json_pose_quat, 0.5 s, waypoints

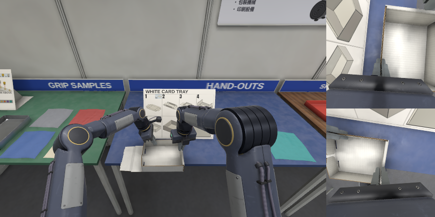R 545 -89 893, 2 3 -100, 22 -98 -3, 4. L 630 48 836, -1 -37 -93, -100 -1 1, 2. Base. Camera 61 0 1511, 79 0 -61, 0 -100 0
{"right": {"position": [0.545, -0.089, 0.893], "rotation": [0.014, -0.994, -0.108, -0.012], "gripper": 0.004}, "left": {"position": [0.630, 0.048, 0.836], "rotation": [0.138, 0.697, -0.691, 0.132], "gripper": 0.002}, "base": [0.000, 0.000, 0.000]}

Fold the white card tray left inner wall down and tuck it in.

{"right": {"position": [0.530, -0.085, 0.894], "rotation": [0.037, -0.966, -0.252, -0.042], "gripper": 0.020}, "left": {"position": [0.630, 0.048, 0.835], "rotation": [0.139, 0.694, -0.694, 0.132], "gripper": 0.000}}
